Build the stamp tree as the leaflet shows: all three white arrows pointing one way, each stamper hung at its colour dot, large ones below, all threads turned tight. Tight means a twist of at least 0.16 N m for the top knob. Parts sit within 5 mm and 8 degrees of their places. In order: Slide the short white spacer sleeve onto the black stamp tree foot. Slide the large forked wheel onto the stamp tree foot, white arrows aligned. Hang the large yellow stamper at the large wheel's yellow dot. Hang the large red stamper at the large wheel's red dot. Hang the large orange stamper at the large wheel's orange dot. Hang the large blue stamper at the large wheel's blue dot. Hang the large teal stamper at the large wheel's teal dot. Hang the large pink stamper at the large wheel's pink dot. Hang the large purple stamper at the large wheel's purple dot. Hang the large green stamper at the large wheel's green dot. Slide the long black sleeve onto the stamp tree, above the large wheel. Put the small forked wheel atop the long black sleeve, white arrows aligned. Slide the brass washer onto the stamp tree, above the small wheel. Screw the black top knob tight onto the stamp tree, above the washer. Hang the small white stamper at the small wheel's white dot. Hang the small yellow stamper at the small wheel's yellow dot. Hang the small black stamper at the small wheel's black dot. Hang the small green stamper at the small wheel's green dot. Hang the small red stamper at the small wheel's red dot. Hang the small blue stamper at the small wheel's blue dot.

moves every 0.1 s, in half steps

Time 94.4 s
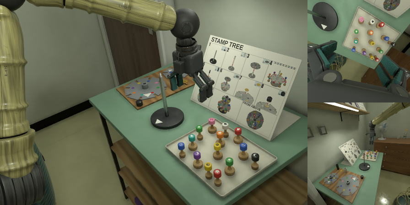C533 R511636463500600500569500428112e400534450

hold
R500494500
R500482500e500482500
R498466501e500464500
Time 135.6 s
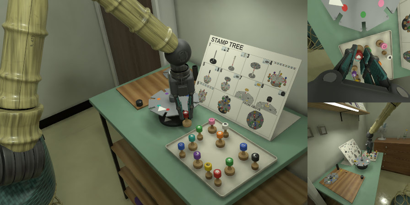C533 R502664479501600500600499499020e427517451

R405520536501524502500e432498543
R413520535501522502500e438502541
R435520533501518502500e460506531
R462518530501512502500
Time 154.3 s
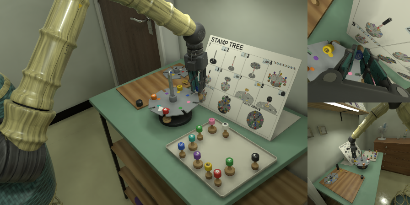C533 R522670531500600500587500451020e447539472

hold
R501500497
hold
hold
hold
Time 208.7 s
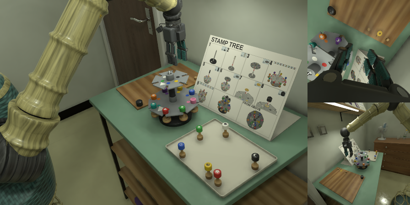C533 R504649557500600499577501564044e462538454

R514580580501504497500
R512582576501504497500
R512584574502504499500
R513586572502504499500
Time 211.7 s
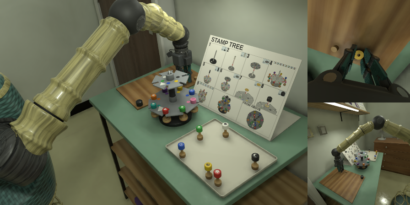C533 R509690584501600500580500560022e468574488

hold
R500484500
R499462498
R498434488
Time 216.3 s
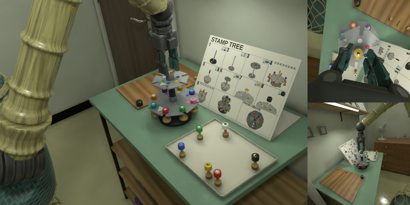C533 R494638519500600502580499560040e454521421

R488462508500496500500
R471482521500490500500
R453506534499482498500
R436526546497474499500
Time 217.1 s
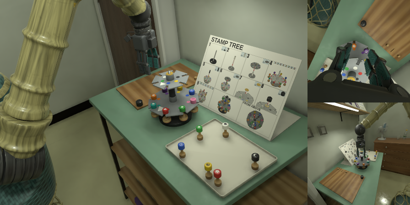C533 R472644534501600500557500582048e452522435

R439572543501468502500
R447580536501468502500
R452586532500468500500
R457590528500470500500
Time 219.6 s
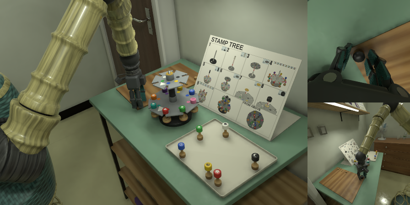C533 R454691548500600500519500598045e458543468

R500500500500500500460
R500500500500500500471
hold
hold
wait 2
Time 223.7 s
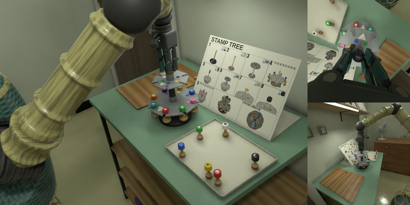C533 R494638519500600500432500573028e484544405

R498508501
hold
R500502500500508500500
R500502500500546500500
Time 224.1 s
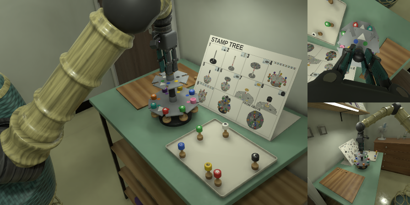C533 R493638519500600500437500578028e484544405

R500502500500584500500
R500502500500602500500
R498502501500606500500e450454526
R498502501498606501500
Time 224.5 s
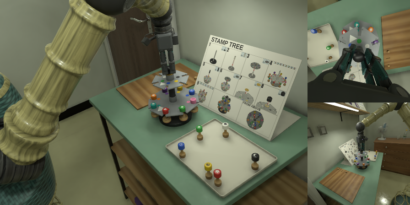C533 R494638519500600500509500600028e475534410

R498502501498604501500
R498502501499604498500
R498502501497606499500
R498504501498606501500
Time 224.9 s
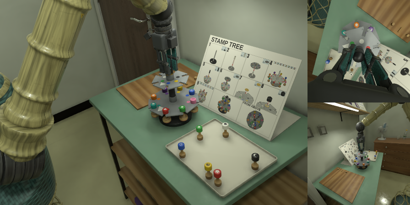C533 R494638519500600500578500563028e461524418

R498504501497604499500
R498504501497604499500
R498504501498604501500
R498504501498606501500
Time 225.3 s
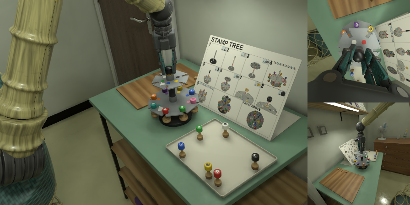C533 R494638519500600501599500488028e444517430

R496504501498606501500
R497504503498604501500
R497504503498604501500
R497504503498604501500
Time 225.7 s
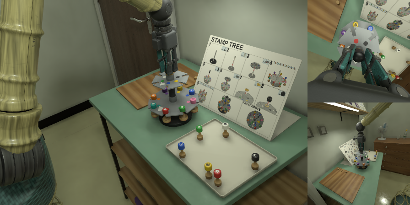C533 R494638519500600500560500420028e427514444

R497506503498604501500
R497506503498606501500
R497506503498604501500
R497506503498598501500e448518557
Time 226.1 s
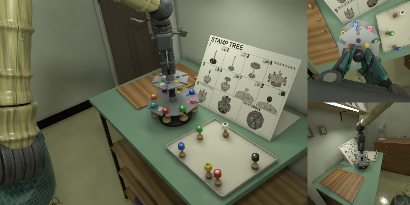C533 R494638519500600500485500401028e411517460

R497506503498594501500e473512531
R497506503498592501500e488508515
R497506503498590501500e494504508
R497506503498590501500e498502507
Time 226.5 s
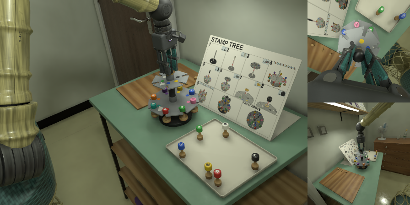C533 R494638519500600500425500434028e407518464

R497506503498590501500e501502504
R497506503498582501500e511498494
R497506503500548500500
R497506503501516502500
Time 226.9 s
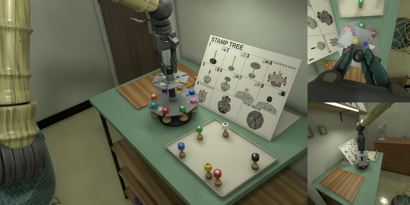C533 R494638518501600500403501476028e408518463

Re508502497
hold
hold
R497506503500498500511
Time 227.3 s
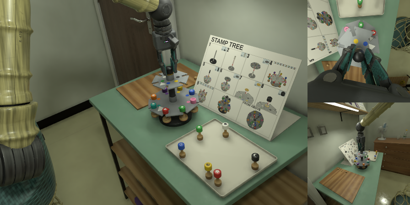C533 R494638519501600500403500477028e408518463

hold
hold
hold
R500498500500490500500
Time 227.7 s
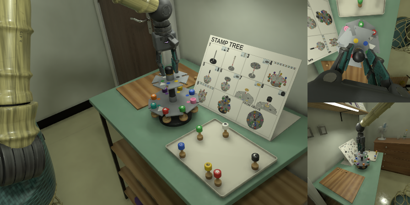C533 R494639519500600500403500476039e408518463

R498498501500450500500
R500498500501414502500
R501498497501398502500e575484429
R500500500500396500500
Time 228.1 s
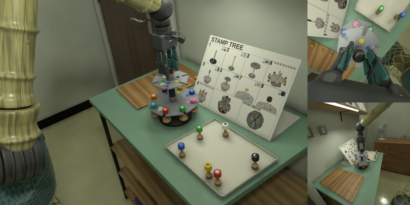C533 R494639519500600500437500422039e419515453

R498500501500396500500
R498498501500396500500e582500431
R502498499501398502500
R502500499501398502500
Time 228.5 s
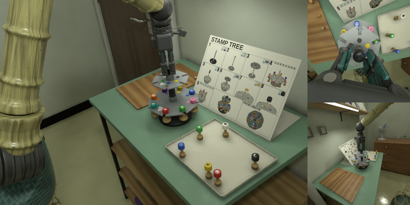C533 R494639519500600500511500401039e435515438

R500500500500398500500
R498498501500396500500
R500498500501396502500e580530440
R502500499501398502500
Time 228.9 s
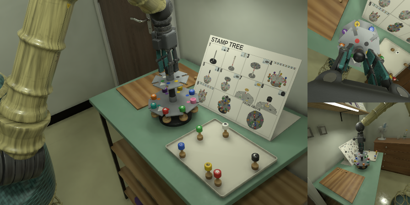C533 R494639519500600500579500439039e452520425

R500500500500398500500
R498498501500396500500e574542452
R497500499500396500500
R502502499501398502500
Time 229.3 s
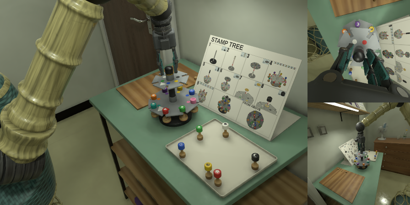C533 R494639519500600499599500514039e467529414

R500500500501398502500
R498498501500396500500e560550466
R497500499500396500500
R500502500501398502500
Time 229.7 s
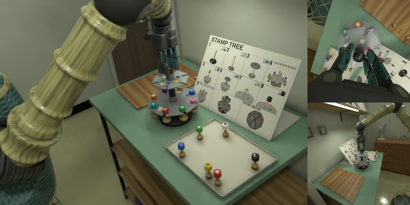C533 R494639519500600500560500580039e480540407

R501500502501398502500
R500498500500396500500e546550481
R499500498500396500500
R500502500501406502500
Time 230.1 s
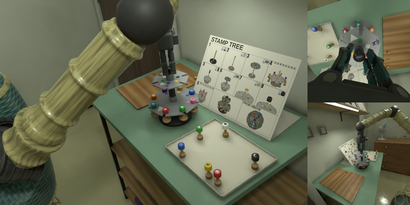C533 R494638519500600500486500599039e490550403

R498500501500446500500
R498498501500484500500
R498498501500498500500
R498500501500500500461
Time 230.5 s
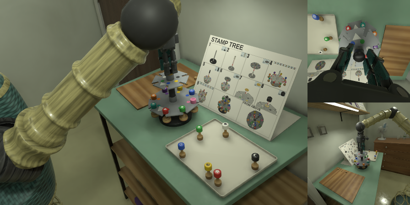C533 R494638519500600500470500595039e492553403

hold
hold
hold
R500500500500510500500
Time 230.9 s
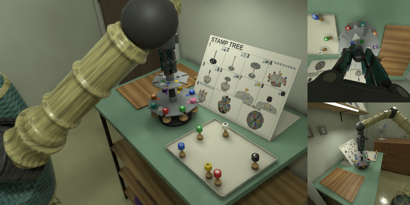C533 R494639519500600500471500596028e492553403

R500500500500550500500e486484503
R500500500500590500500
R500500500500606500500
R500500500499608498500e459454515
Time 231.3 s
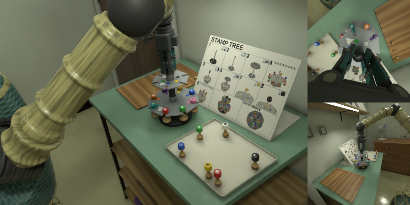C533 R494639519500600500536500593028e486546405

R498500501499606498500
R498500501500606500500
R498500501499608498500
R498500501497608499500e441450531
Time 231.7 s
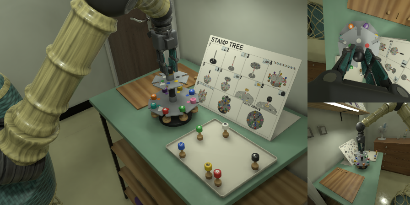C533 R494639519500600500593500537028e475535410

R498500501497608499500
R498500501498608501500
R498500501498606501500
R499500503497606499500e430458548
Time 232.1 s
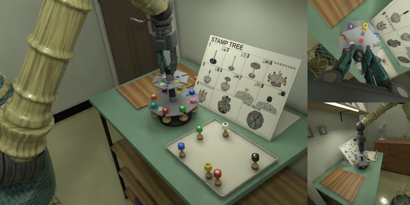C533 R494639519500600500590500457028e461525418

R499500503497608499500
R499500503500608500500
R499502503499606498500
R499502503497606499500e420478562
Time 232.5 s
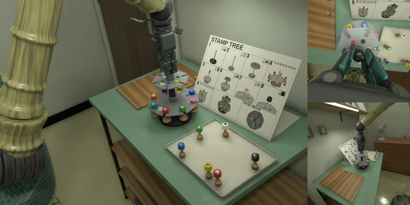C533 R494638519500600500530500405028e444517430

R499502503498608501500
R499502503498608501500
R497502503497606499500
R497502503497606499500
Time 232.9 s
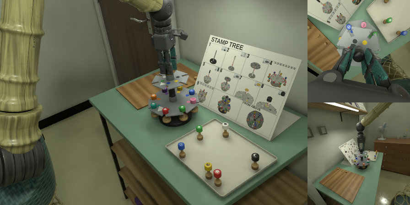C533 R494638519500600501450500413028e427515444

R497502503497606499500e424506574
R497504503497604499500
R497504503498598501500
R497504503498592501500e446520557
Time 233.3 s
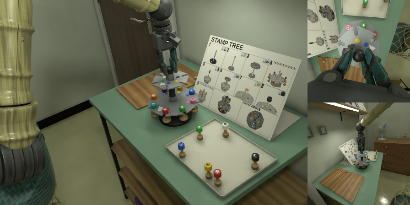C533 R494638519500600500404501473028e411517459

R497504503498590501500e470514534
R497504503498588501500e488506515
R497504503498588501500e498502507
R497504503500590500500e501502504
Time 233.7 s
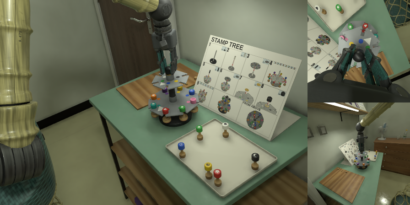C533 R494638519501600500409501541028e407518464

R497504503500584500500e499502504
R497504503501554502500
R497504503501520502500
hold
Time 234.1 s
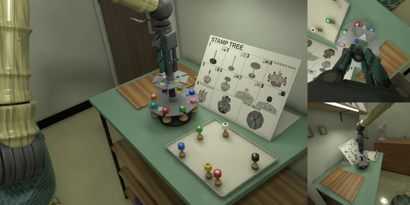C533 R494638519501600500427500569028e406519466

hold
R497504503500498500511
hold
hold
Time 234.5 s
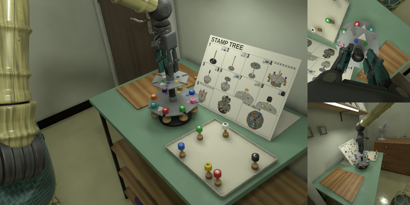C533 R494639519501600500427501568039e405519466

hold
R499498498501478502500e520492480
R499498498501436502500
R500500500500404500500e568480434
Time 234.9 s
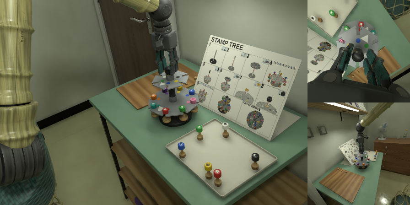C533 R494639519500600500409500542039e410517461

R500500500500394500500
R500498500500394500500
R500498500500394500500e578496428
R500498500501394502500
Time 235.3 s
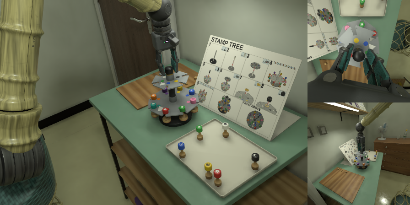C533 R493639519500600499408500462039e426515445

R502500499501394502500
R500500500500394500500e579512436
R496498501500394500500
R499500498501394502500
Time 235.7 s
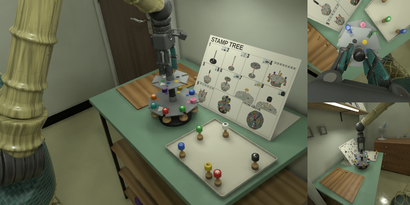C533 R493639519500600499465500406039e443517431

R502500499501394502500e583530441
R500500500501394502500
R498500501500394500500e577540449
R498500501500394500500
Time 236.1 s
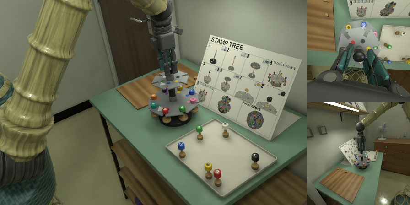C533 R493639519500600500544500410039e461525419

R500500500501394502500
R500500500501394502500e569548461
R500500500500394500500
R500500500500394500500e559552469
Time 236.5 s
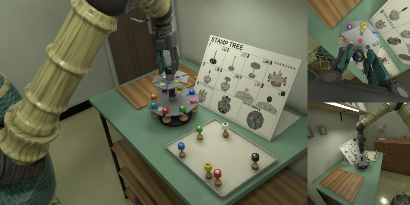C533 R494639519500600500596500471039e475535410

R498500501500394500500
R500500500500394500500
R500500500501394502500e550552478
R498500501501394502500
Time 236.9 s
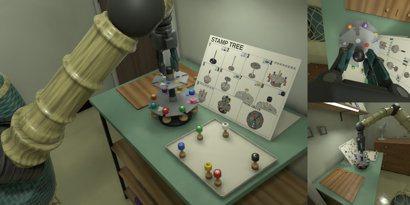C533 R494639519500600500587500550039e486546405

R500502500500394500500e541548485
R500500500500394500500
R500500500500394500500e534546488
R500500500500394500500
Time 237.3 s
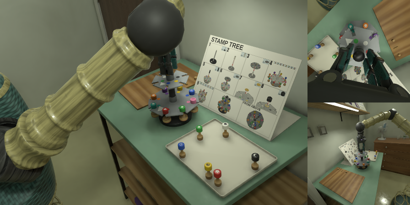C533 R494639519500600500523500597039e494556402

R499500498501394502500
R498500501501414502500e523534494
R498500501500456500500
hold
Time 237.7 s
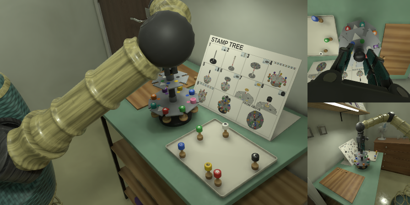C533 R494639519500600500473500596039e499563401

hold
R498500501500500500461
hold
hold
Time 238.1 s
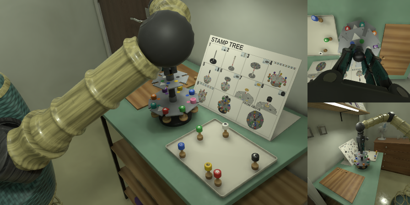C533 R494639519500600499473500596029e499563401

hold
R499500498500522500500
R500500500500564500500e485478501
R500500500500596500500
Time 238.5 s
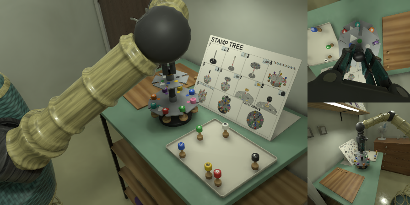C533 R494639519500600500505500600029e497560401

R500500500500606500500e472462506
R498500501499608498500
R498500501499608498500e467456509
R498500501499608498500
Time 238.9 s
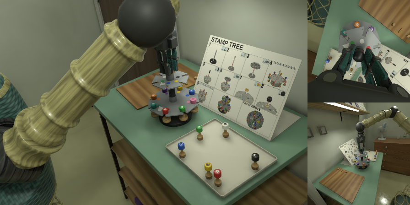C533 R494639519500600500577500564029e491551403

R500500500499608498500
R500500500499608498500e457452517
R498500501499608498500
R499500503500608500500
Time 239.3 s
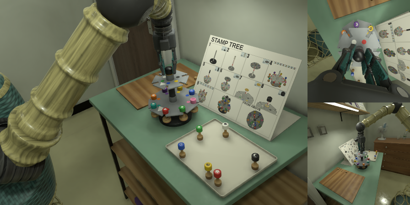C533 R493639519500600500599500487029e481541407

R499500503497606499500e445452530
R499500503497606499500
R501500502500608500500
R499500503499608498500e434450540
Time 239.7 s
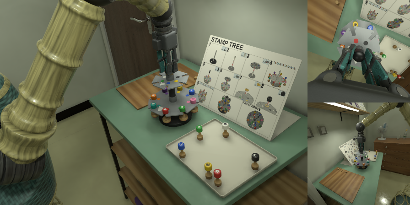C533 R493639519500600500558501418029e468530414

R499500503497606499500
R501502502497606499500
R499502503497608499500e421462553
R499502503497608499500
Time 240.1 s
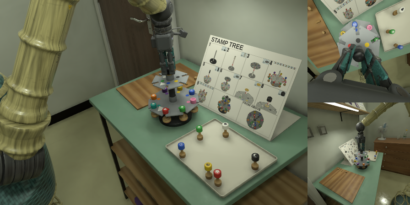C533 R494639519500600501480501402029e453521423

R498502501497608499500
R499502503497606499500e419478565
R498502501496606501500
R498502501496606501500
